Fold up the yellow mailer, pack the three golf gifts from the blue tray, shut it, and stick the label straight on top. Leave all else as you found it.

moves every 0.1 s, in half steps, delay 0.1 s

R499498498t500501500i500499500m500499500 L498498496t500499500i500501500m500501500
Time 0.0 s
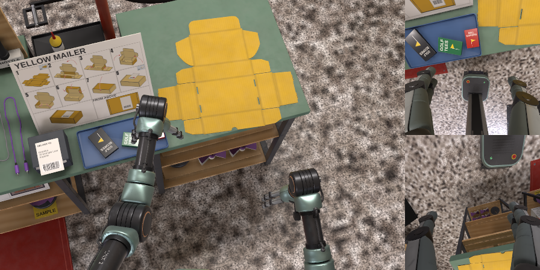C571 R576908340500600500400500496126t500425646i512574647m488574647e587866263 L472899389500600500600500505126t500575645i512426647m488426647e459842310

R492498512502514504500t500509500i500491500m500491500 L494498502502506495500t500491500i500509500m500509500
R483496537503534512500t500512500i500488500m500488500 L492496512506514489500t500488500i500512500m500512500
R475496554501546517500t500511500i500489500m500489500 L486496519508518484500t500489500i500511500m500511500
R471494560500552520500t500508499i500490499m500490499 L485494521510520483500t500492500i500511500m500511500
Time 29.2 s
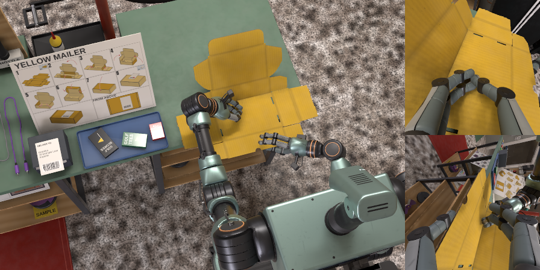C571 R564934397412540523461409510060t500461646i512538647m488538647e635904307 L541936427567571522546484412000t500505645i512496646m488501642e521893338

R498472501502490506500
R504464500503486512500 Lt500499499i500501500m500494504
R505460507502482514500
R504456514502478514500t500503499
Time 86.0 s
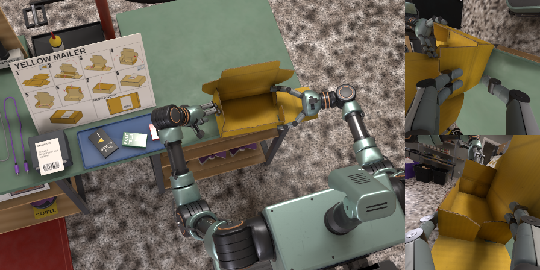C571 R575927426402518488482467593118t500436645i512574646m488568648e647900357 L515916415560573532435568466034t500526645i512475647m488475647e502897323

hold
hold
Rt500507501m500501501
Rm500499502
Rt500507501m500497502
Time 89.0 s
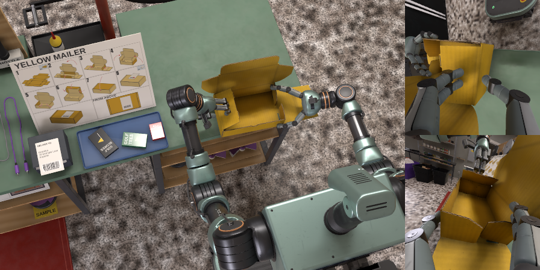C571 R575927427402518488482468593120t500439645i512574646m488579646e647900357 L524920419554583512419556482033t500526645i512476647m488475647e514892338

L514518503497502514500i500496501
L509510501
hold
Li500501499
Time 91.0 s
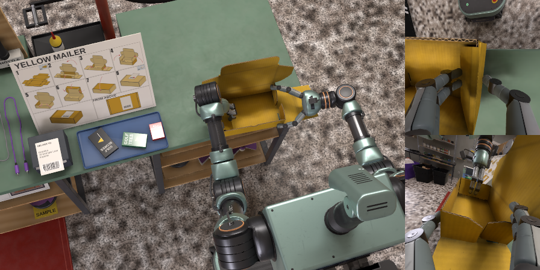C571 R576927427402518488482468593120t500439645i512574646m488579646e647900357 L527933420526596505406526480035t500526645i512474647m488474647e529891340

hold
Lt500497499i500503499m500504499
L497502499t500488497i500509498m500510498
L495502498t500480493i500515495m500516495
L490500498502500490500t500479492i500516495m500517495
L490496498505500481500t500480492i500515495m500515495
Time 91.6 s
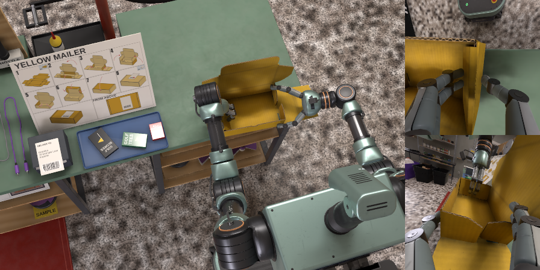C571 R576927427402518488482468593120t500439645i512574646m488579646e647900357 L526934419526596505406527479020t500519643i512481645m488482645e527892340

L488496498506500474500t500483494
L488496496507500469500i500515495m500515495
L488494496508500466500t500486495i500516495
L488494496508500468500i500518494m500518493
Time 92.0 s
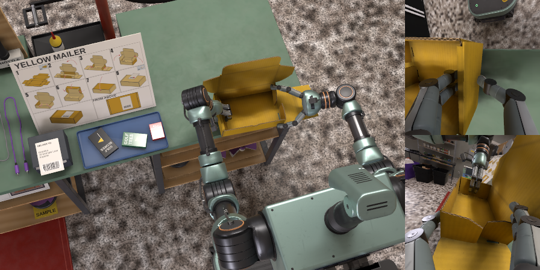C571 R576927427402518488482468593120t500439645i512574646m488579646e648900357 L524933419544589509413545481018t500515642i512480646m488480646e517893337

L488494496506500474500
L490496498505500481500
hold
hold
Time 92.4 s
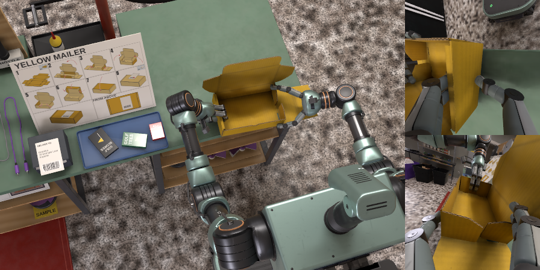C571 R576927427402518488482468593120t500440645i512574646m488579646e648900357 L523933419558581512421559483011t500512642i512484646m488484646e512893336

L499500498496500512500
L502502499495500524500
L504500498496500521500t500488496i500516494m500516494
hold
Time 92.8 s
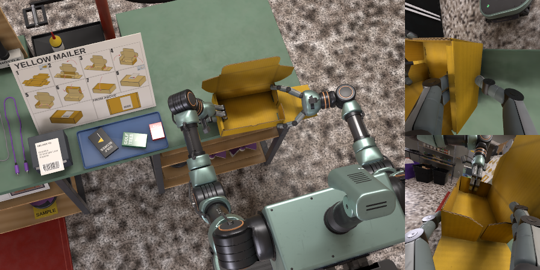C571 R575927427402518488482468593120t500440645i512574646m488579646e647900357 L523933419549587511415550482010t500513642i512485645m488486645e516893337

Lt500486495m500514495
Lt500484494
hold
Lt500484493i500514494m500514494
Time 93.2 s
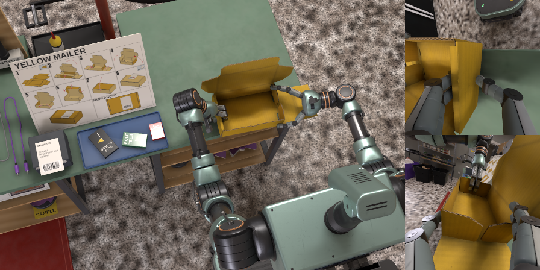C571 R575927427402518488482468593120t500440645i512574646m488579646e647900357 L523934419547588510414548481008t500513643i512487645m488488645e516893337

hold
hold
hold
hold
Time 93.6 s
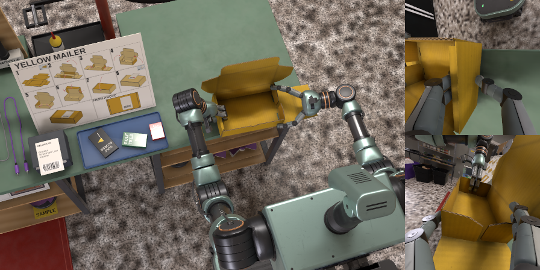C571 R575927427402518488482468593119t500440645i512574646m488579646e647900357 L523933419547588510414548481007t500512644i512488645m488488645e516893337

L502500499498500512500
L504504500495500524500
L506506500495500528500
L504506500495500524500
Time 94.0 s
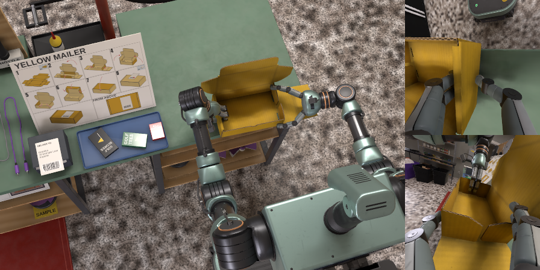C571 R576927427402518488482468593119t500440645i512574646m488579646e647900357 L523934419535593508409536480006t500512644i512489644m488489644e522893338

L504506500495500515500t500483492m500512495
L502504499i500512496m500511496
L502500499
L502498499
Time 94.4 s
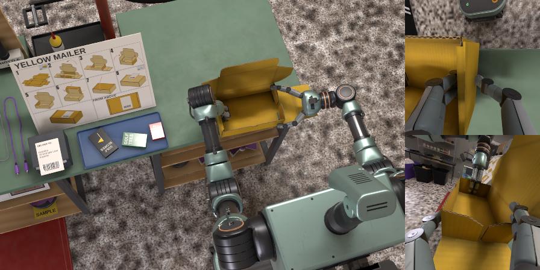C571 R575927427402518488482468593119t500440645i512574646m488578646e647900357 L523935419528596506406529480004t500511643i512489645m488490645e525892339

Lt500485493
hold
hold
hold
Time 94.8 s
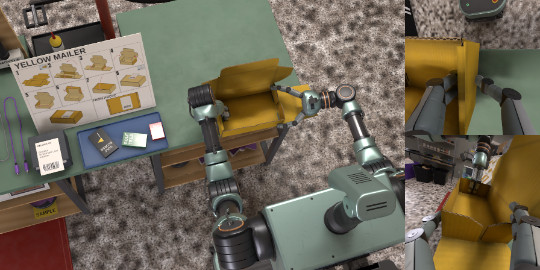C571 R575927427402518488482468593119t500440645i512574646m488578646e647900357 L523934419528596506407529480004t500512644i512490645m488490645e525892339

R501498497
R501490497
R503476497
R505462496 Lt500483492i500513494m500512495
R504444494
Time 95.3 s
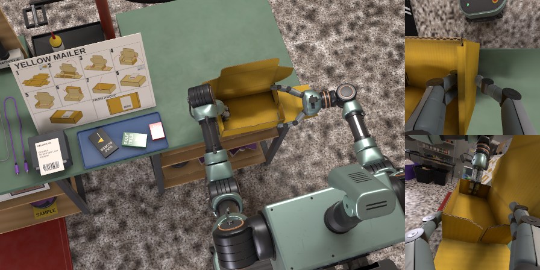C571 R576924426403519488482470594117t500440645i512574646m488574648e649901356 L523934419529596506407529480004t500511644i512490645m488490645e525892339

R500436496
R499454498498500501500
hold
R499496498
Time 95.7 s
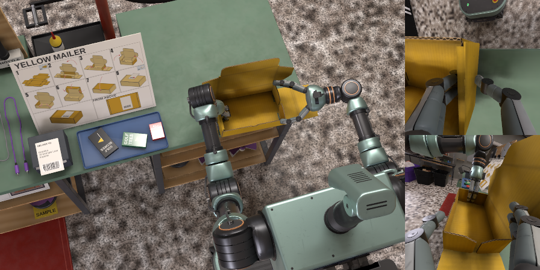C571 R576914426403519488482471594117t500440645i512574646m488574648e651900355 L523934419529596506407529480004t500511644i512490645m488490645e525892339

hold
hold
L498500501502498499500 B499501499
L495500504 B496503496
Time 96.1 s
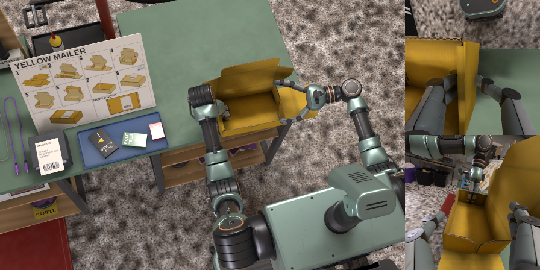C571 R576914426402518488483471594117t500440645i512574646m488574648e651900355 L523934419529596506407529479004t500511644i512490645m488490645e525892339

L494498507500498500500 B493505494
L493498509500496500500 B491507492
L492500512500496500500 B490508490
L490500513500496500500 B489509489
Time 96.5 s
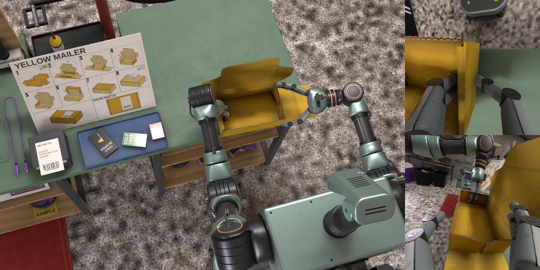C571 R578914422402518490485471594117t500440645i512574646m488574648e651900350 L524934419529596506407529479004t500511644i512490645m488490645e523891339

L490500513500496500500 B489509489
L490500513500496500500 B490508490
L491500510500496500500 B491507491
L495500509502496499500 B492506493
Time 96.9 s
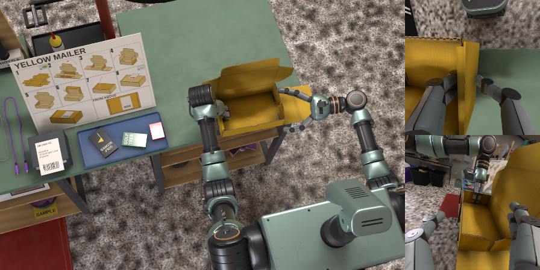C571 R579914417402518493487471595117t500440645i512574646m488574648e650900343 L523934419528596506407529479004t500511644i512489645m488489645e521889338

L496498506 B494504494
B498502497
L501500502500500500500
L503500501
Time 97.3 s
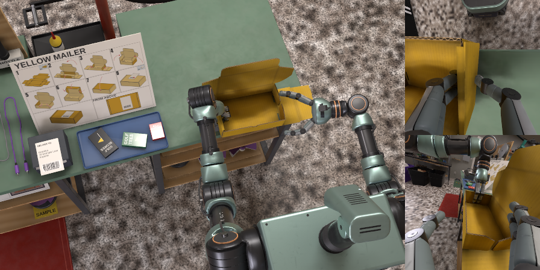C571 R580914416402518494489471595117t500440645i512574646m488574648e650900341 L523934419529596507407529480004t500511644i512490645m488489645e520889337

hold
hold
R498494496t500497500i500498500m500499499 L498498496
R496486500t500504500i500490500m500490499
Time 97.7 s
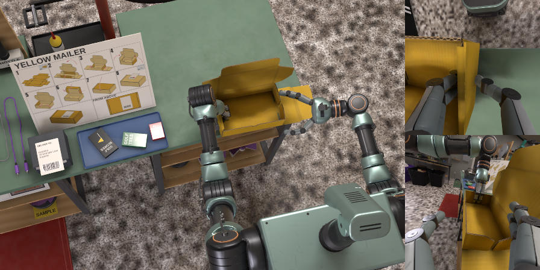C571 R580914416402518494488471595116t500440645i512574647m488573648e650900341 L524934419529596506407529480004t500511644i512490645m488489645e520889337

R475464513496498495500t500506500i500488500m500489498 L499498498
R448446526492496492500i500489500m500491499
R415452536490494487500t500504500i500489499m500490499
R395476535487492484500i500489500m500489500
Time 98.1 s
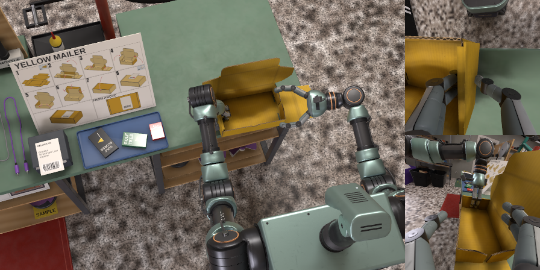C571 R570907421403523490485476596097t500445645i512559647m488560647e641898348 L524934419528596506407529480004t500511644i512490645m488489645e520889338

R382488528487492484500t500503500i500488500m500488500
R382498514490492487500t500504500i500489500m500488500
R382510497492494492500t500506500i500495500m500495500
R387524484495496498500t500507500i500496500m500495500
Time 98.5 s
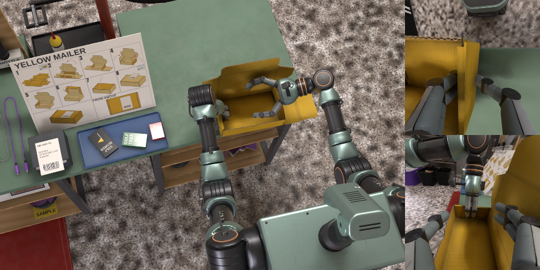C571 R546907425406530482477486596079t500450645i512546646m488547647e621891358 L523934420529596506407529480004t500511644i512490645m488489645e520889337

R389536473497498503500t500502501i500495500m500496500
R403538469500498504500t500498500i500498500m500498500
R441526477t500501500
R478508490t500507500i500495500m500494500
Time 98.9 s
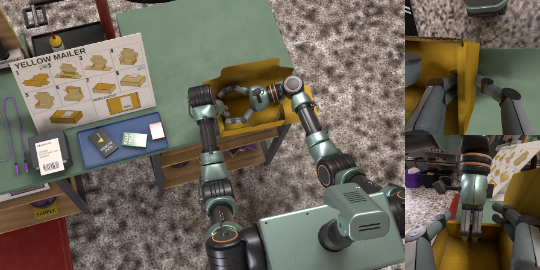C571 R526914420406528480475487596075t500452646i512543647m488544647e609887358 L523934419529596506407529480004t500511644i512490645m488489645e520889337

R501498497500502500500t500503500i500501500m500501500
Rm500501500
hold
hold
hold
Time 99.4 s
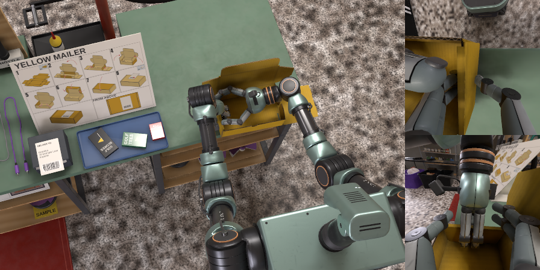C571 R526914420406528480476487596072t500455646i512544647m488544647e609887357 L523934419529596506407529480004t500511644i512490645m488489645e520889337

hold
hold
R503496497
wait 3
R500512496
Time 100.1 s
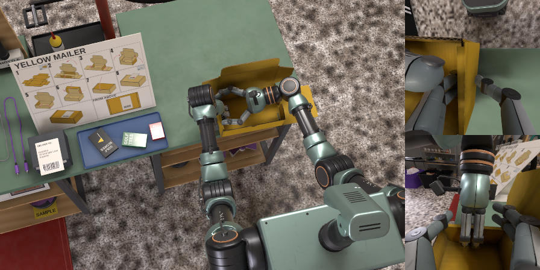C571 R526914419406528480476487596072t500455646i512544647m488544647e609887357 L523934419529596506407529480004t500511644i512490645m488489645e520889337

R500526496
R501528497
R502522499
R501518497
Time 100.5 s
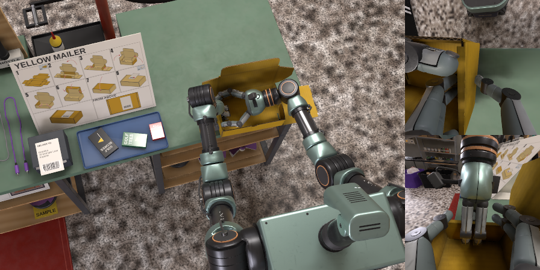C571 R526919419406527480476487596072t500455646i512544647m488544647e610887358 L523934419529596506407529480004t500511644i512490645m488489645e520889337

R501518497
R501518497
R501522497
R504522498
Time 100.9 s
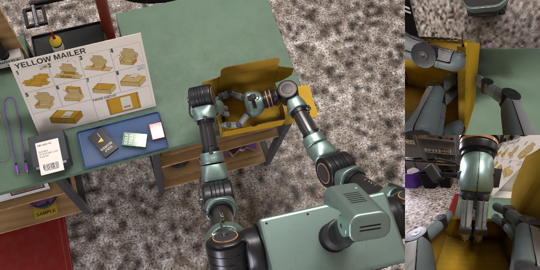C571 R525920419406526480476487596072t500455645i512544647m488544647e610885360 L523934419528596507407529480004t500511644i512490645m488490645e520888338

R504522498
Rm500501500
hold
Lt500486494i500512495m500511496
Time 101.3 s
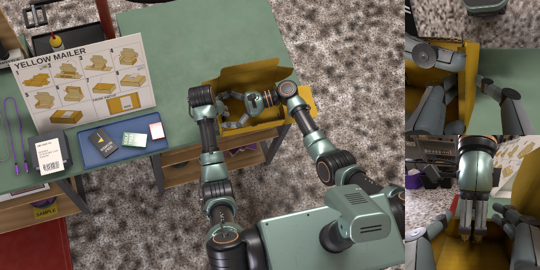C571 R525920419406526480476488596072t500455645i512544647m488544647e610885360 L523934419528596507407529480004t500511644i512490645m488490645e520888338

R503524497 Lt500490495i500509496m500508497
R503526497 Lt500492497i500507497m500506498
Lt500494498i500505498m500504499
Lt500495498i500504498m500503499
R506526498m500502500 Lt500496499i500503499m500502500
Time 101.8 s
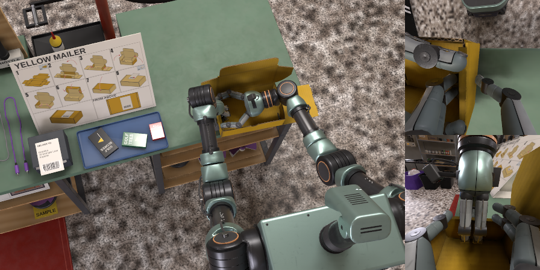C571 R525921419406526480476488596072t500455645i512544647m488544647e609885361 L523934419528596507407529480006t500512644i512489645m488489646e520888338

hold
Lt500497499i500503499m500501499
Li500503499
R503524497t500500501 Lt500495498i500504499m500503499
R503510497505502496500 Lt500488495i500509496m500508497
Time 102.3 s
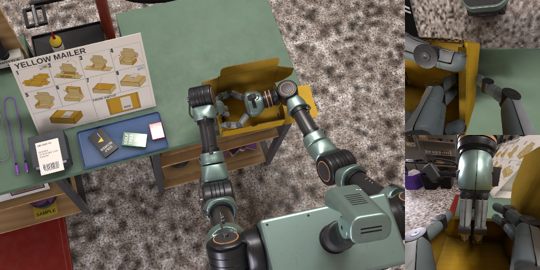C571 R525921419406526479476488596072t500454645i512544647m488544646e610885361 L523934419528596507407529480007t500513645i512489645m488488646e520888338

R505494496 Lt500482491i500514493m500514494
R506476498 Li500514493
R506460498 L501500497t500482491i500516493m500515494
R505468496m500499500 Lt500483492
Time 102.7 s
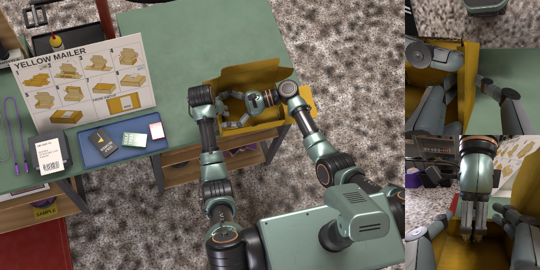C571 R526918420406528481477488596073t500455646i512544647m488545647e610888357 L523934420529596506407529480004t500511644i512489645m488489646e520889337

Rt500500499
R501496497
hold
hold
hold
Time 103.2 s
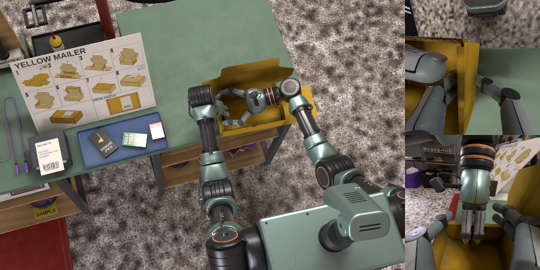C571 R526915419406528481477487596072t500455645i512544647m488545647e610888357 L523934419529596506407529480004t500511644i512489645m488489646e520889337

R547476513501502497500t500509500i500491500m500492500 Lt500491496i500508497m500507497
R591456527502502495500t500512500i500488500m500488500 Lt500499500i500501500m500501500
R619452526506502493500t500512500i500488500m500488500 Lt500502500i500499500m500499500
R618460518508504492500t500512500i500488500m500488500 L504498498t500503500i500498500m500498500
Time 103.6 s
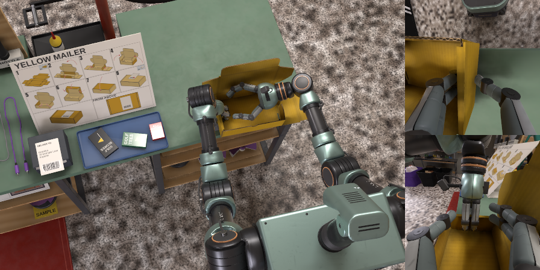C571 R542908424407531483478486596052t500465645i512534647m488535647e618891357 L523934419529596507407529480007t500512644i512488646m488488646e520889337

R620482513518506492500t500503500i500498500m500498500 L504486498502502490500t500504500i500497500m500497500
R621504510529508492500t500510498i500492499m500492499 L504470498505502481500t500509500i500492500m500491500
R621522504537506491500t500501500i500499500m500498500 L499456498506502478500t500518500i500483500m500483500
R620530497546506490500t500508499i500493499m500493499 L497450497505500476500t500524501i500477501m500477501
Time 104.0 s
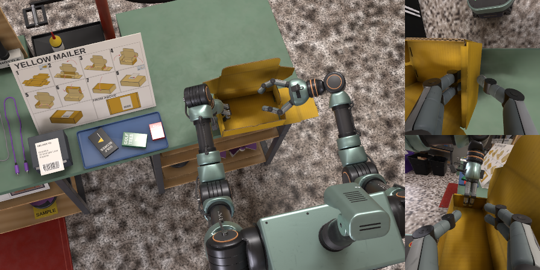C571 R567908426408540494481469593036t500474645i512527646m488527646e636896352 L524929419538592508410539482025t500522644i512480646m488480646e516889337

R615534491552504489500t500500501i500498500m500498500 L494444496504500474500i500481501m500481500
R606532484553500487500t500505499i500496499m500496499 L492438497505500472500i500488500m500488500
R596528480552496485500t500498501i500500501m500500501 L488434496506500474500
R588526476551494483500 L483436496503496477500
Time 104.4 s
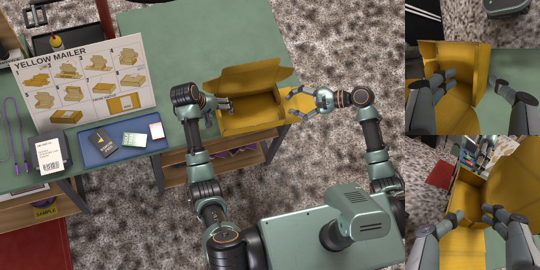C571 R590915424413547512477439576030t500476645i512524646m488524646e657899340 L523917419555583512419556483061t500540645i512461646m488461647e508888337

R575520473550490484500 L490456498490482480500i500499500
R570514466549488482500 L497476499476466484500
R560508462549484482500 L504488500469460487500
R551504457546482481500 L504490500469458489500
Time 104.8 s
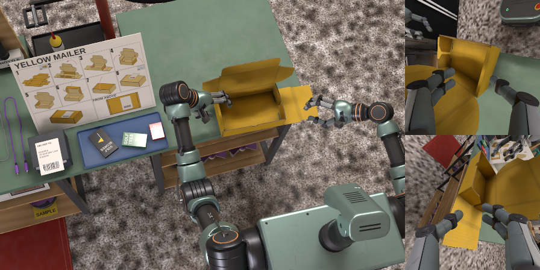C571 R605919418418553522462420547034t500474646i512525647m488525647e675895328 L522910419562578513432561460063t500540645i512461646m488461647e504887337

R541500453544478481500 L504490500469458489500
R532496452542476482500 L502490499467456488500
R519496468528484488500 L503490501465458489500
L503490501467458488500
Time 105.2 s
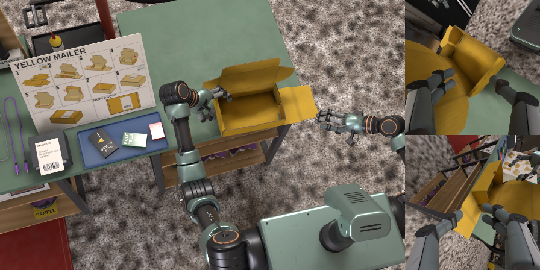C571 R612919409421556526447417518034t500474646i512525647m488525647e689887320 L523908420564576514454552428063t500540645i512461646m488461647e504886337

L503492503467458488500
L504494500465458489500
L507496501466460491500
L512498504466460491500
